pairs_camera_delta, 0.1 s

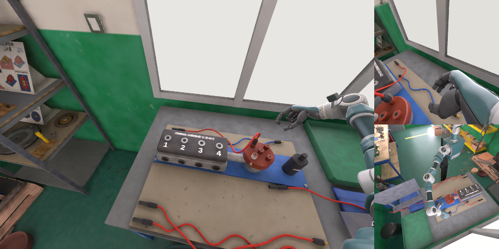R 435 1 666, -58 69 43, -22 -64 74, 32, tips 15 23 125, 24 70 126, 6 70 126, -10 40 66, -21 39 59. Base. Camera 682, 0 -67 -74

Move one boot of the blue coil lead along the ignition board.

position x=+14 y=+10 z=+18 rotation rx=+2.4 ry=+8.4 rz=-4.3 thumb thumb_x=+0 thumb_y=+0 thumb_z=+0 index index_x=+0 index_y=+0 index_z=+0 middle middle_x=+0 middle_y=+0 middle_z=+0 ring ring_x=+0 ring_y=+0 ring_z=+0 little little_x=+0 little_y=+0 little_z=+0 | base forward=+0 left=+0 turn_left=+0.0
